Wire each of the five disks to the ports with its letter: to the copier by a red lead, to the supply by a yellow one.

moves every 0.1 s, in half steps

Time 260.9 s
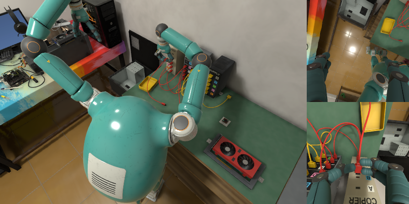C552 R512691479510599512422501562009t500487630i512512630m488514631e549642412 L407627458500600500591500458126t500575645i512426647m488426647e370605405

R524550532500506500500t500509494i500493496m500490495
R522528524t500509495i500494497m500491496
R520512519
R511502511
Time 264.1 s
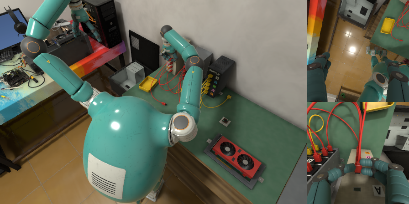C552 R520698489514598511423504564009t500487630i512512630m488513631e543647416 L407626458500600501591500458126t500575645i512426647m488426647e370605405

R510500508
R512500512
R515500515
R517502516
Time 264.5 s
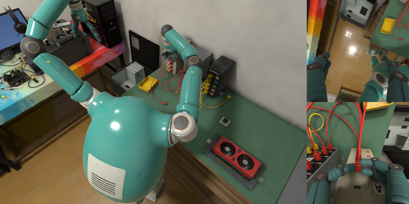C552 R521698490514598511423504564009t500486630i512512630m488513631e542648416 L406626457500600501591500458126t500575645i512426647m488426647e370605405

R517502516
R517502516
R517502516
R519502517
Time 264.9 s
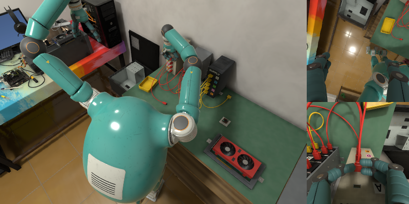C552 R522698491514598510423504563009t500486630i512512630m488513631e541648416 L406626457500600501591500458126t500575645i512426647m488426647e370605405

R516502513
R510502508e503492497 Le501500498
R505502504
R501502498
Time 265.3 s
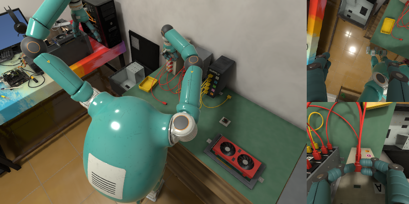C552 R522698491515598511423504564009t500486630i512512630m488513631e542647416 L407627458500600500591500458126t500575645i512426647m488426647e370605405

R499502497
Rt500512493i500492496m500489494
hold
Rt500510494i500494497m500491495
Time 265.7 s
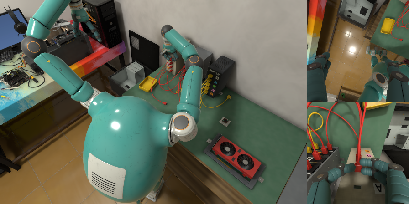C552 R522698490515598511423504564009t500486630i512511630m488513631e543647416 L407627458500600500591500458126t500575645i512426647m488426647e370605405

Rt500508495i500495498m500492496
Rt500504498i500498499m500496498
Rt500499500i500500499m500500501
Rt500498500i500502500m500502500
